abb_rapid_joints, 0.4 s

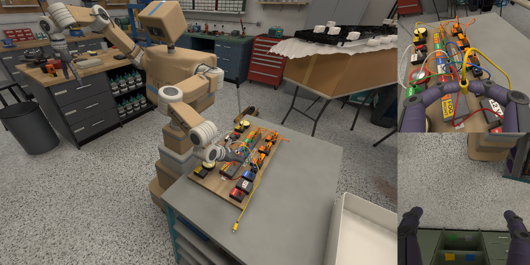R joints 148 10 -146 67 -84 64 32, 429 -291 1224, 2 0 -100, 0 100 0, 126, tips 0 -74 146, 0 74 147. L joints 92 -7 102 91 67 56 76, 182 523 998, -81 19 -56, 23 97 -1, 8, tips 0 13 130, 0 -11 131. Torso joints 527. Base. Camera 744 729 1551, -64 -48 -60, -60 80 0
T_ROB_R: MoveAbsJ [147.7,9.7,-145.8,67.0,-84.3,64.1,31.6], vmax, fine, tool0;
T_ROB_R: g_MoveTo 126.1;
T_ROB_R: Set_thumb [0.0,-74.4,146.1];
T_ROB_R: Set_index [0.0,73.7,146.7];
T_ROB_L: MoveAbsJ [92.1,-6.5,101.8,90.8,67.1,56.0,75.8], vmax, fine, tool0;
T_ROB_L: g_MoveTo 7.7;
T_ROB_L: Set_thumb [0.0,12.9,129.6];
T_ROB_L: Set_index [0.0,-11.5,130.6];
Set_torso [526.9];
Set_base [0.0,0.0,0.0];

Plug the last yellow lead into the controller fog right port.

T_ROB_R: MoveAbsJ [147.7,9.8,-145.7,67.1,-84.3,64.0,31.6], vmax, fine, tool0;
T_ROB_R: Set_index [0.0,73.6,146.7];
T_ROB_L: MoveAbsJ [90.4,-7.1,103.1,91.6,66.4,54.5,76.6], vmax, fine, tool0;
T_ROB_L: g_MoveTo 0.0;
T_ROB_L: Set_thumb [0.0,1.9,122.6];
T_ROB_L: Set_index [0.0,7.6,118.6];
